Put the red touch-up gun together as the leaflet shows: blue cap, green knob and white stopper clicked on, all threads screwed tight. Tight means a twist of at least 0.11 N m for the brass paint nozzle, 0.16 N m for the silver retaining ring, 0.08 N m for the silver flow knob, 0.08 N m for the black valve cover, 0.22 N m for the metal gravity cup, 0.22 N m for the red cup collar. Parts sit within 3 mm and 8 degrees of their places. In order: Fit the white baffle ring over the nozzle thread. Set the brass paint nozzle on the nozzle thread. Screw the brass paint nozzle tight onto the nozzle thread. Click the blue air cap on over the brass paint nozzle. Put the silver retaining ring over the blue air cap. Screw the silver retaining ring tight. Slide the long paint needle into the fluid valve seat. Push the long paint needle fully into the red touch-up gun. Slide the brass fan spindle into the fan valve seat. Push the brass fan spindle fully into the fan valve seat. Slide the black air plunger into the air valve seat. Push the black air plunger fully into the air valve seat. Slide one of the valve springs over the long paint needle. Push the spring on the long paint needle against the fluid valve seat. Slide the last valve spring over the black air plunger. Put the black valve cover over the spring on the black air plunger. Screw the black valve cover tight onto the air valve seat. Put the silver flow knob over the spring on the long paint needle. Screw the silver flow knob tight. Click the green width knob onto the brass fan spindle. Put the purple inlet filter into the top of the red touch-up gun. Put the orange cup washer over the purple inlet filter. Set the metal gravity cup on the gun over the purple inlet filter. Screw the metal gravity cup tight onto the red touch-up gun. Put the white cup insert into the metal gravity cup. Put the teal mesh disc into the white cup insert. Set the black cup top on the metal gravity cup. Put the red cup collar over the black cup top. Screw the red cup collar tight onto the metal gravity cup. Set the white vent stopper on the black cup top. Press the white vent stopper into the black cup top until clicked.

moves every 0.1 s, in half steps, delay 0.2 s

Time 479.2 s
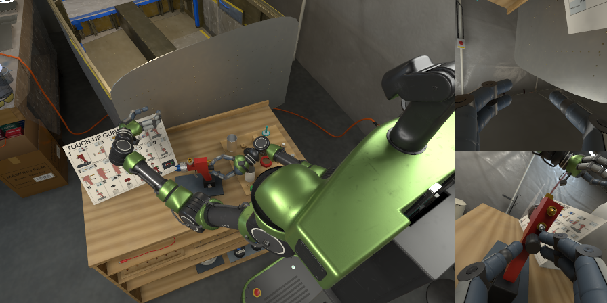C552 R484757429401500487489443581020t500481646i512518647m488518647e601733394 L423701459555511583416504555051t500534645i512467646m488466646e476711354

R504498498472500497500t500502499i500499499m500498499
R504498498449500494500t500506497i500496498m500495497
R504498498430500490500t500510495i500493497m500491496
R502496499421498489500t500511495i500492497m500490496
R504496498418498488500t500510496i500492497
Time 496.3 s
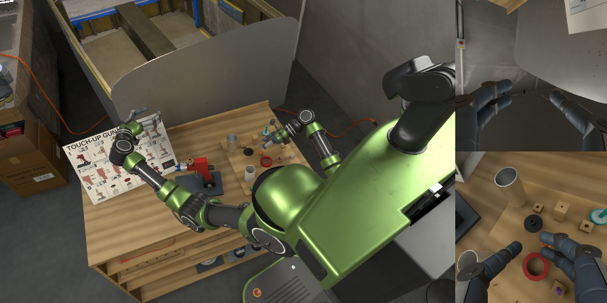C552 R547762468451584524564516576023t500479645i512519647m488519646e618736389 L423701459555511583417504555051t500534645i512467646m488466646e476711354

R602498498462554460500
R599498495463554462500
R592506490466554463500
R582516487468550468500
R560538486476538476500
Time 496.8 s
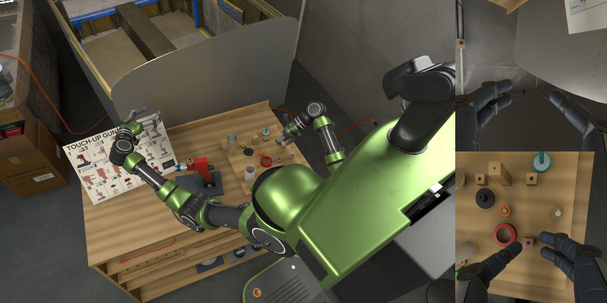C552 R569762468485598511591509541023t500479645i512519647m488519646e618736391 L423701459555511583416504555051t500534645i512467646m488466646e476711354

R537560490485524485500
R517566494
R507558497
R504534498
R502516499
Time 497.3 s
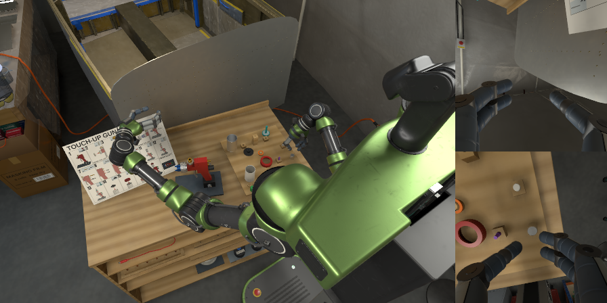C552 R579772466500600499598500520023t500479645i512519647m488519646e619737389 L423701459555511583416504555051t500534645i512467646m488466646e476711354

hold
hold
hold
R500510500
R500520500502500499500
R500530500
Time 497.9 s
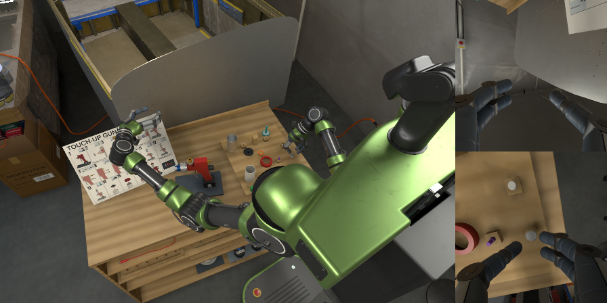C552 R579775466500600499598500520023t500479645i512519647m488519646e620737388 L423701459555511583416504555051t500534645i512467646m488466646e476711354

R500532500
R502530499
R502526499
R502520499
R502514499
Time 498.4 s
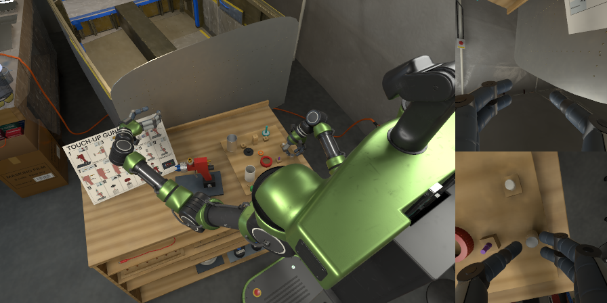C552 R579781466500600500598500520023t500479645i512519647m488519646e620737387 L423701459555511583416504555051t500534645i512467646m488466646e476711354

R502508499
hold
hold
hold
Rt500504500i500495500m500497501
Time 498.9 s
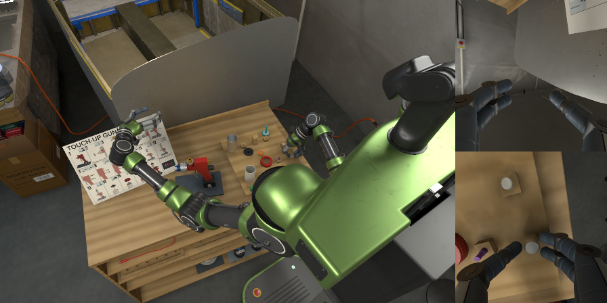C552 R579784466500600500598500520023t500479645i512519647m488519646e620737387 L423701459555511583416504555051t500534645i512467646m488466646e476711354

Rt500505500i500494500m500496501
Rt500505500i500494500m500496500
Rt500505500i500496500m500494500
Rt500504499i500496499m500496499
Rt500509496i500492497m500493497
Rt500514493i500488495m500489495
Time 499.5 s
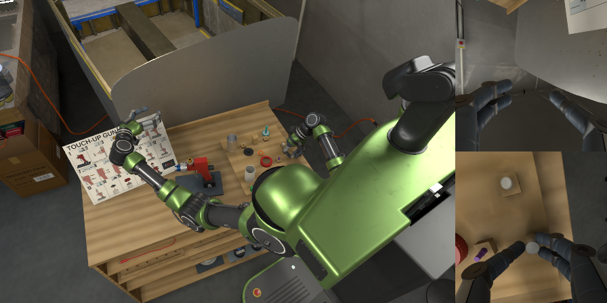C552 R579784466500600500598500520013t500484646i512514647m488515647e620737387 L423701459555511583416504555051t500534645i512467646m488466646e476711354

hold
Rt500513495i500488495m500488496
Ri500487495
hold
Rt500513495i500488495
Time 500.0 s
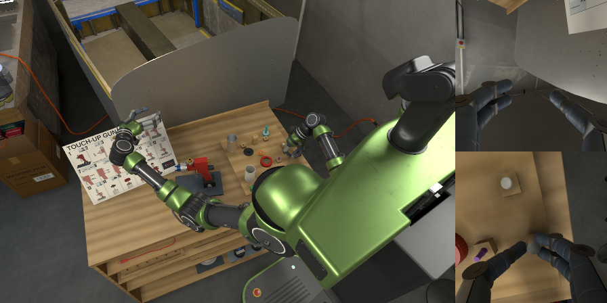C552 R579784466500600500598500520010t500486644i512513647m488514646e620737387 L423701459555511583416504555051t500534645i512467646m488466646e476711354

hold
hold
R497476499503498503500
R491456500506494504500
R475446502513484510500
R459452505521472517500
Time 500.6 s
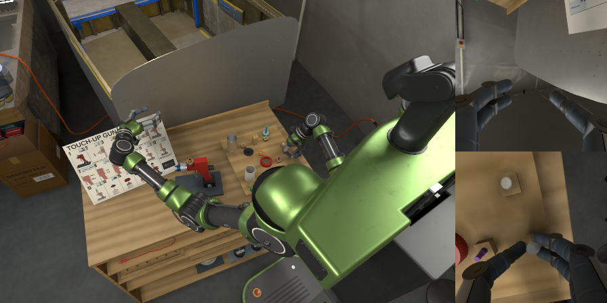C552 R579782467500600501598500520010t500486645i512513647m488514647e620737387 L423701459555511583416504555051t500534645i512467646m488466646e476711354

R442462506530460524500
R429472508536452528500
R420478503540448530500
R415480501543448531500
R412480495543448531500
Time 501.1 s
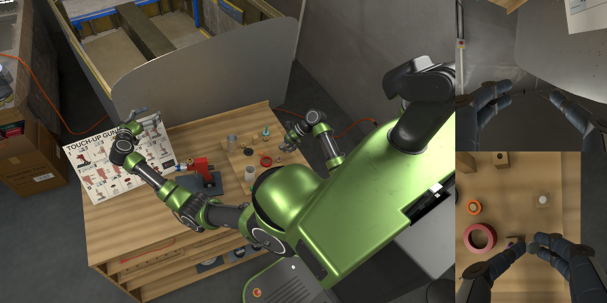C552 R568773468484597517590507544010t500486645i512513647m488514647e619737386 L423701459555511583416504555051t500534645i512467646m488466646e476711354

R413478491543448533500
R412478485543448533500
R412476480544448535500
R412474474544448535500
R414472469544448535500
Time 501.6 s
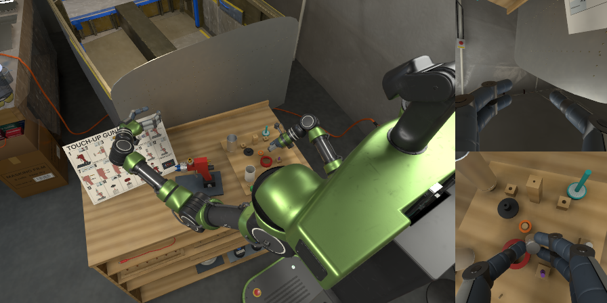C552 R548769467453582534565506576010t500486645i512513647m488514647e619737383 L423701459555511583416504555051t500534645i512467646m488466646e476711354

R415472461544448535500
R417470456543450538500
R421468450543450538500
R423468445542450540500
R426466437542450540500
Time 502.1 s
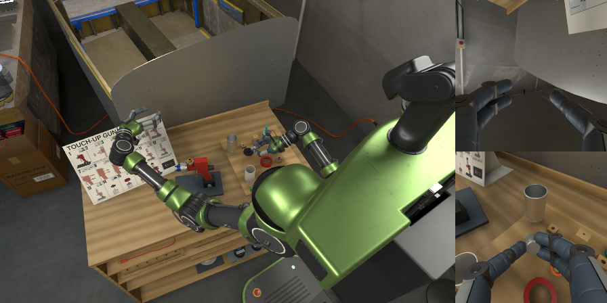C552 R529763460423555533533491594010t500486645i512513647m488514647e619737383 L423701459555511583416504555051t500534645i512467646m488466646e476711354

R428466432540450541500
R432466425540450541500
R432468421538450542500
R432470416534450542500
R431474419530454537500
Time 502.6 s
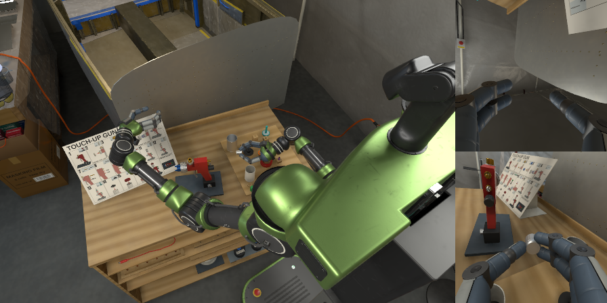C552 R513755447403522513505468594010t500486645i512513647m488514647e616737385 L423701459555511583416504555051t500534645i512467646m488466646e476711354

R427480434521464528500
R426488452513476518500
R432492471
R447496484503494503500
R468498492
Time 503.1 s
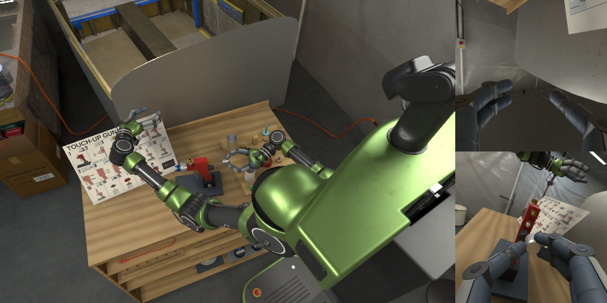C552 R497751432401501488489451587010t500486645i512513647m488514647e608735391 L423701459555511583416504555051t500534645i512467646m488466646e476711354

hold
R499498498
hold
hold
hold
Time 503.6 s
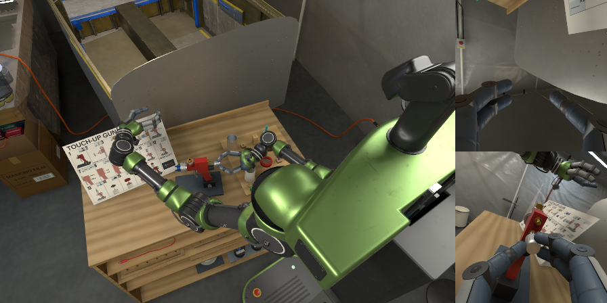C552 R491751431401500486488450586010t500486645i512513647m488514647e605734392 L423701459555511583416504555051t500534645i512467646m488466646e476711354

R500498500
R496498500
R493498499
R492498497499502503500
R492498497500502500500
R492496497500500496500t500512495m500488495
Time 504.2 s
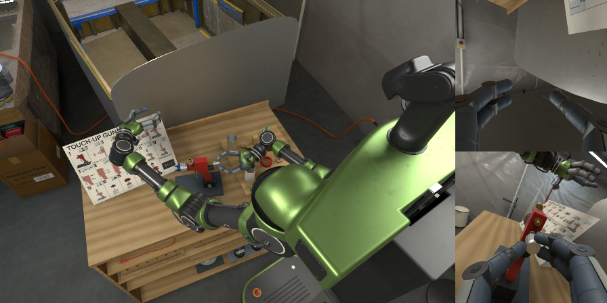C552 R490750431401500486488450586010t500486645i512513647m488514647e605734393 L423701459555511583416504555051t500534645i512467646m488466646e476711354

R493492499502500490500
R493490499502500486500
R492490497502500486500
R492492497502500486500
R492492497501500488500
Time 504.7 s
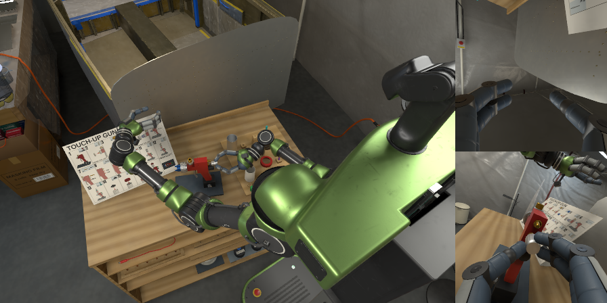C552 R488750430401507487485450586010t500486645i512512646m488514646e603734393 L423701459555511583416504555051t500534645i512467646m488466646e476711354

R493494499
R495496498
R495498498
hold
R499500498
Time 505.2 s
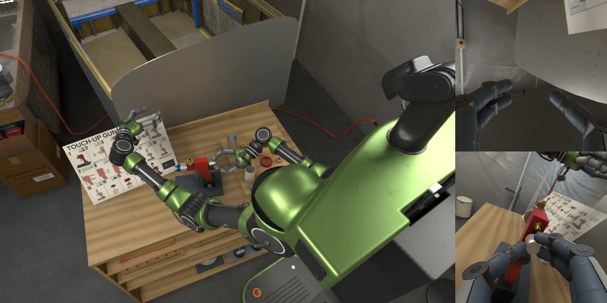C552 R486749430402512487483451585010t500486645i512512646m488514646e602733394 L423701459555511583416504555051t500534645i512467646m488466646e476711354

R502502499
R502502499
R502504499
hold
R501502497500500504500
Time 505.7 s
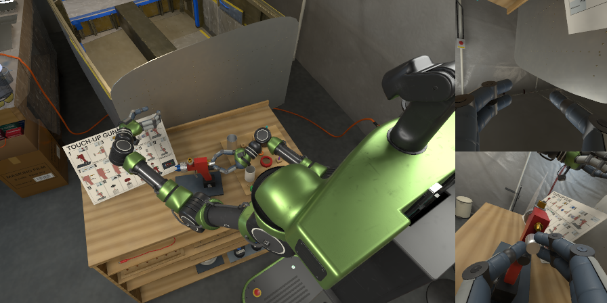C552 R485750430402512487483451585010t500486645i512512646m488514646e602733394 L423701459555511583416504555051t500534645i512467646m488466646e476711354

R502502499499500512500
R502502499497500517500
R502502499497500519500
R500502500498500516500
R499500498499500512500
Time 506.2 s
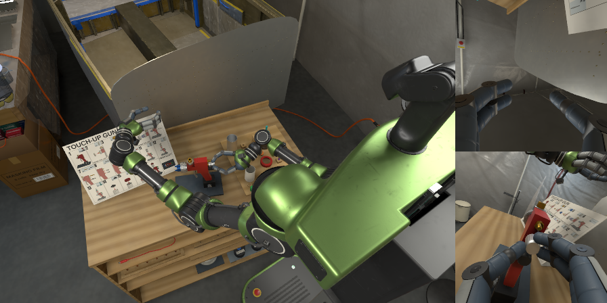C552 R485750430401504487486451586010t500485645i512512646m488514646e602733394 L423701459555511583416504555051t500534645i512467646m488466646e476711354

hold
hold
hold
hold
hold
hold
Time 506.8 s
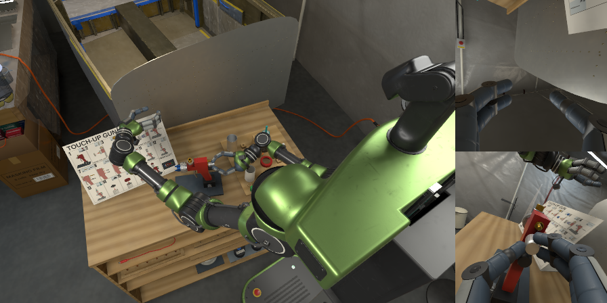C552 R485751430401499487489451586010t500485645i512511646m488513646e602733394 L423701459555511583416504555051t500534645i512467646m488466646e476711354

R500498500
hold
R499496498484500498500
R499496498456500494500
R499496498425500490500
R499494498409500488500
R499494498421500489500
R501494497449498494500t500514495i500491497
hold
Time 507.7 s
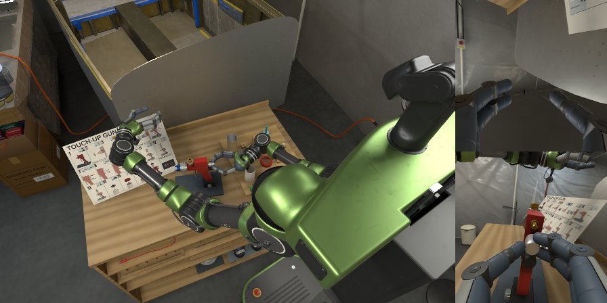C552 R485750430401500487487489599010t500485645i512511646m488513646e600732396 L423701460555511583416504555051t500534645i512467646m488466646e476711354

hold
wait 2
R504496498
R506496499
hold
R506496499
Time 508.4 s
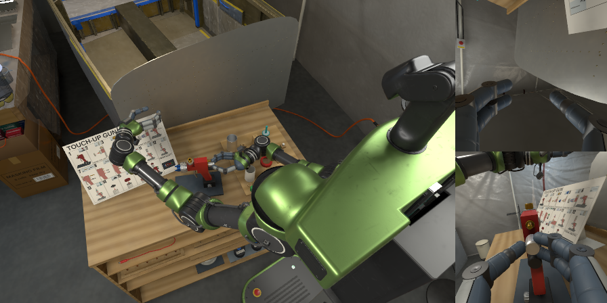C552 R485750430401500487487504599010t500485645i512512646m488514646e600732397 L423701459555511583416504555051t500534645i512467646m488466646e476711354

hold
hold
R504498498
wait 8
Rt500506498i500495498m500494498
R506496499509500500500t500499500i500501500m500501500
R506496499542500505500t500498500i500502500m500502500
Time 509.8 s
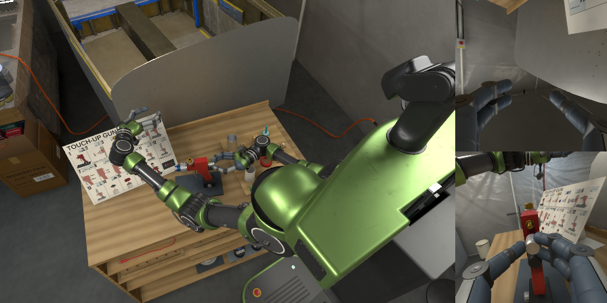C552 R485750430401500486486504599010t500485645i512512646m488514646e600732397 L423701459555511583416504555051t500534645i512467646m488466646e476711354

R506498499579502511500t500497500i500503500m500503500
R504500500608500515500t500497500i500503500m500503500
R504500500615500517500t500497500i500503500m500503500
R503498501586500512500t500498500i500504500m500502500
hold
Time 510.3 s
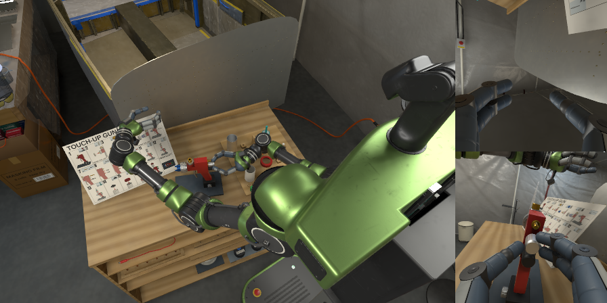C552 R485750430401499487489453588019t500481645i512516647m488518647e602733394 L423701459555511583417504555051t500534645i512467646m488466646e476711354

Ri500503500
hold
Rt500499500
hold
R501500497
R498502496
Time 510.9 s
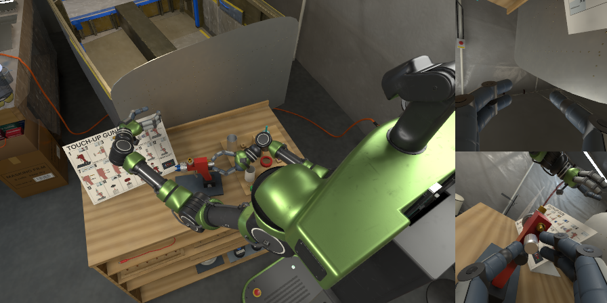C552 R485750430401500487490436576023t500479645i512519647m488519647e603734393 L423701459555511583416504555051t500534645i512467646m488466646e476711354

R497504497
hold
hold
R502498499
hold
hold
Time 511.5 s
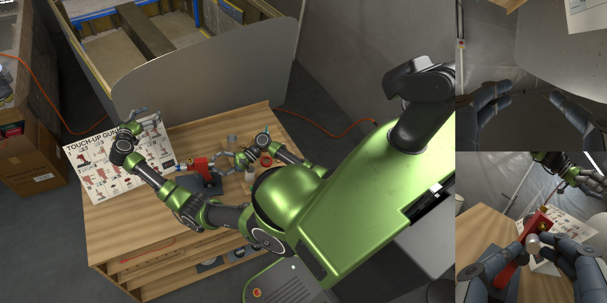C552 R484751430401499487490436576023t500479645i512519646m488519647e603733393 L423701459555511583416504555051t500534645i512467646m488466646e476711354

Rt500503500i500498500m500497500
R504498498497500499500t500505500i500495500m500495500
Rt500505500m500495500
R502498499490500498500t500505500i500495500m500495500
R502498499461500496500t500501500i500499500m500499500
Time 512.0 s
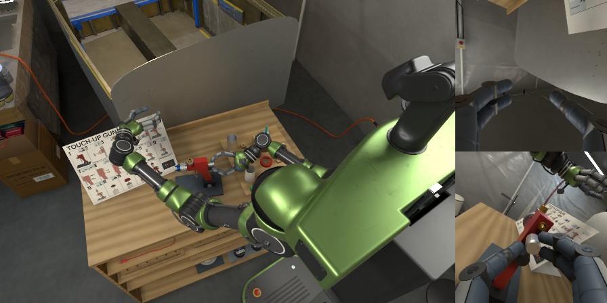C552 R484751430401500487490437577016t500483645i512516647m488516647e603734393 L423701459555511583416504555051t500534645i512467646m488466646e476711354

R504498498423500490500t500505498i500496498m500496498
R504496498393500486500t500510495i500493497m500492496
R504496498386498485500t500513494i500491496m500489495
R504496500416498489500m500490496
R504498500455500496500i500491497m500490497
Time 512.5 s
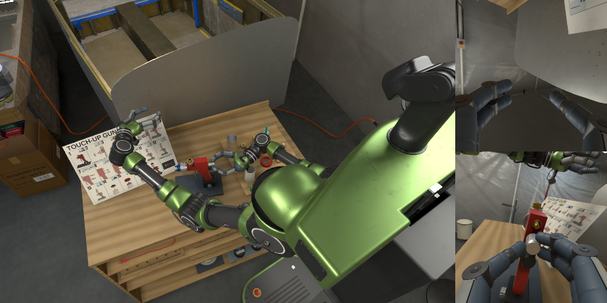C552 R484751429401500487487484598011t500486644i512514646m488514646e600732396 L423701459555511583416504555051t500534645i512467646m488466646e476711354

hold
hold
R504498500500500500500m500490496
hold
hold
hold
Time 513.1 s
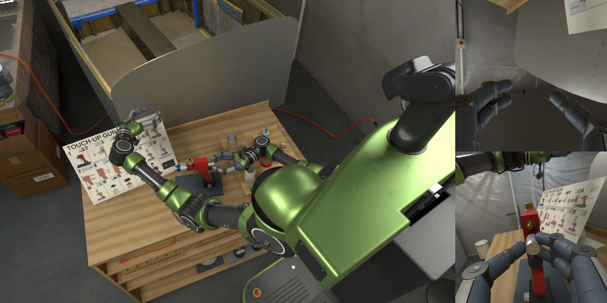C552 R484751429401500487487504599010t500486644i512514646m488514646e599732397 L423701459555511583416504555051t500534645i512467646m488466646e476711354

Rt500506498i500496498m500495498
R504498500510500502500t500501500i500501500m500500501
R504500500542500505500t500499500i500502500m500502500
R504500500579500511500t500497500i500503500m500503500
R504500500608500515500i500503500
R504500498614500515500i500502500m500502500
R504498498584500511500m500502500
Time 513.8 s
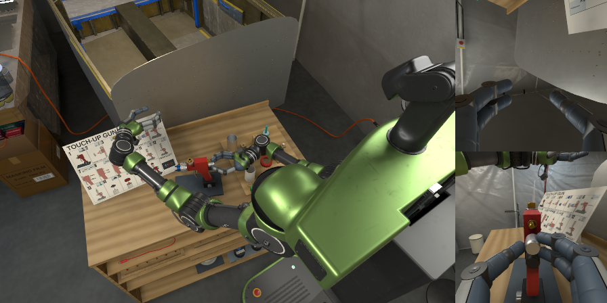C552 R484751430401500487487477597016t500483645i512516646m488516646e601732395 L423701459555511583417504555051t500534645i512467646m488466646e476711354

R504498498546500506500t500499500i500501500m500502500
Rt500498500i500501500
R502498499
Rt500498500i500501500m500501500
hold
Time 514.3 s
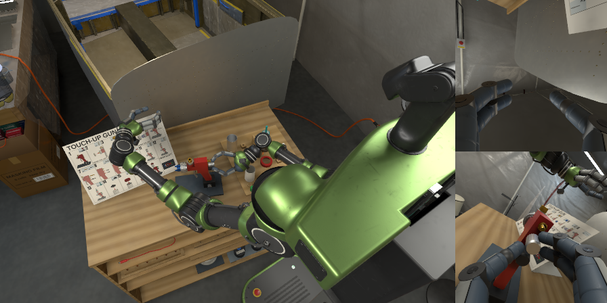C552 R485751430401500487490436576020t500481645i512518646m488519647e603734393 L423701459555511583417504555051t500534645i512467646m488466646e476711354

Rt500503501i500496501m500495500
R504498498498500501500m500495500
Ri500496500m500495500
R502498499496500500500t500505500i500495500m500499500
R502498499477500497500t500503499i500497499m500497499
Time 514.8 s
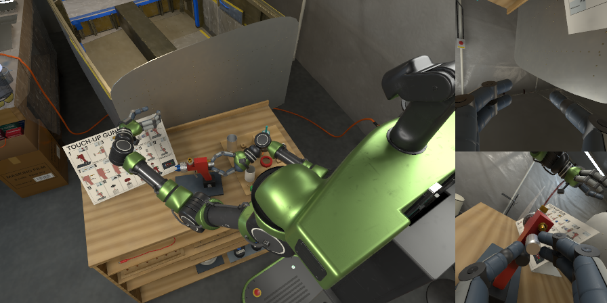C552 R484751430401500487490436577016t500483646i512516647m488516647e603734393 L423701459555511583416504555051t500534645i512467646m488466646e476711354

R502498499441500491500t500506497i500495498m500494498
R504498498407500487500t500508496i500493497m500492497
R504496498386500485500
R504496500398500488500t500509496i500493497m500491497
R504498500435498492500t500510496i500491497m500490497
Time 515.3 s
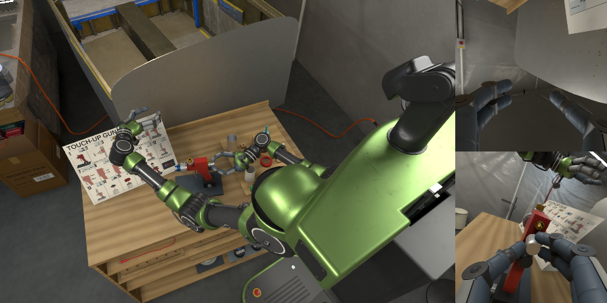C552 R484751429401500487488467594011t500485645i512513646m488515646e600732395 L423701459555511583416504555051t500534645i512467646m488466646e476711354

Rt500511495i500490496m500489496
Rt500512495
hold
hold
Rt500506498i500495498m500495498
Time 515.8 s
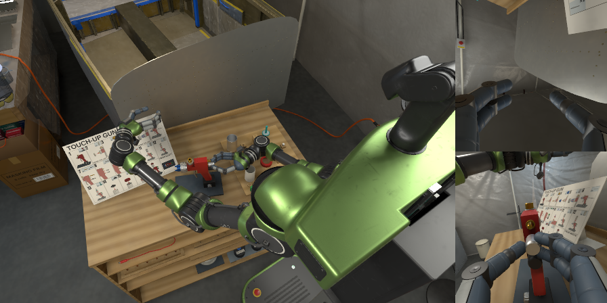C552 R484751430401500486486504599010t500486644i512513646m488514646e599732397 L423701459555511583416504555051t500534645i512467646m488466646e476711354

R504498500508500503500t500499500i500499500m500499500
R504500498540502506500t500498500i500502500m500502500
R504500498579502511500t500497500i500503500m500503500
R504500498609502515500t500498500i500503500m500504500
R504500500617500516500t500498500
R504498500584500511500t500500499
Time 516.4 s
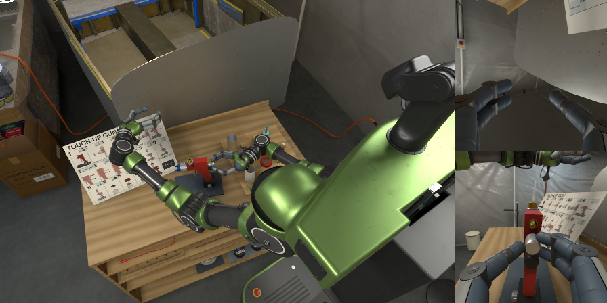C552 R484751430401500487488469594017t500482645i512516647m488517647e601733395 L423701459555511583417504555051t500534645i512467646m488466646e476711354

R504498498546500506500t500499500i500502500
Rm500501500
R502498499t500498501i500502500
hold
hold
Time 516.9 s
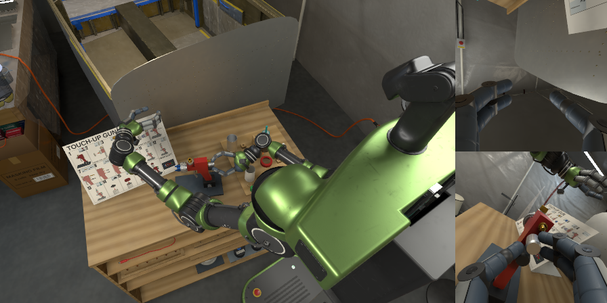C552 R484751430401500487490436576020t500481645i512518647m488519647e603734393 L423701459555511583416504555051t500534645i512467646m488466646e476711354

R502498499498500501500t500501500i500498500m500497500
R502498499497500499500t500504500i500495500m500495500
R502498499496500500500m500495500
R504498498490500498500t500504500i500495500m500495500
R504498498459500496500t500504500m500499500
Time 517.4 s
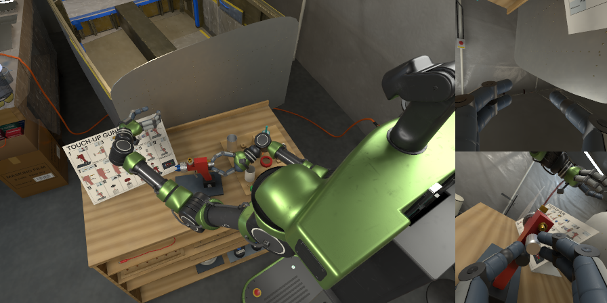C552 R484751430401500487490437577015t500483645i512516647m488516647e603733393 L423701459555511583416504555051t500534645i512467646m488466646e476711354

R504498498423500490500t500504498i500496498m500496498
R504498498393500486500t500509496i500493497m500491496
R504496498388498484500t500510495i500492496m500489495
R504498498416498489500t500511496i500491497m500489496
Rt500511496m500489496
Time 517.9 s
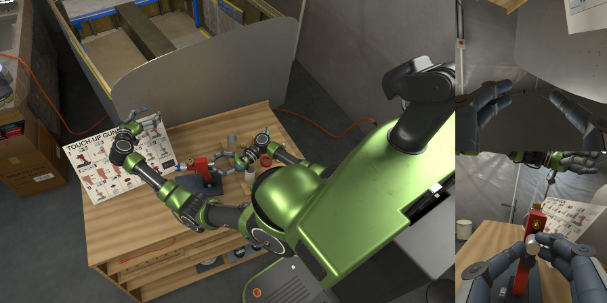C552 R484751429401500487488484598011t500485644i512513646m488515646e600732396 L423701459555511583416504555051t500534645i512467646m488466646e476711354

Ri500491497
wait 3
Rt500505498i500495498m500495498
R504498500507500501500t500501500i500499500m500500501
R504500500540500506500t500499500i500502500m500502500
R504500500579500511500t500497500i500503500m500503500
